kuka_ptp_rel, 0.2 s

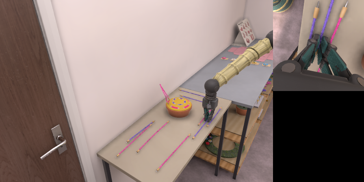R joints 83 54 67 112 75 65 -26, 633 -257 18, 0 1 -100, 100 -4 0, 7. Torso joints 744. Base. Camera 282 865 847, 56 -68 -48, -79 -61 -8

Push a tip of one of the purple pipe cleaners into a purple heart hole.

GRIP(0.0)
